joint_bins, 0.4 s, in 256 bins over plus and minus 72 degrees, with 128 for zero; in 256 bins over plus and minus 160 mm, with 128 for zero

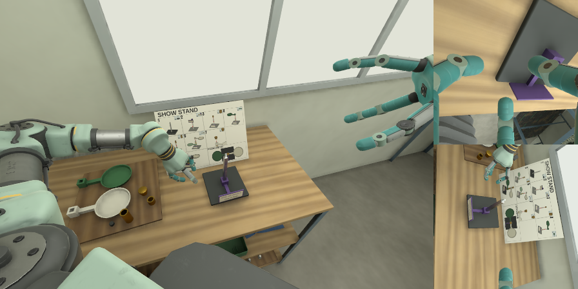R joints 81 35 -38 96 -95 106 -164, 465 -73 1352, -9 84 -54, 95 24 20, 142, tips 0 -82 147, 71 41 147, -71 41 147. L joints 71 72 -91 116 -117 62 32, 444 314 964, 24 -31 -92, 97 12 21, 51, tips 0 33 147, 28 -16 147, -29 -17 147. Torso joints 477. Base. Head 25 42. Camera 102 37 1519, 67 31 -67, 42 -91 0

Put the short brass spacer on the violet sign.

128 128 128 128 128 128 128 255 128 128 128 128 128 128 128 128 128 129 150 127 133 134 140 92 90 128 128 128 128 128 128 128 128 128 128 128 128 128 128 128
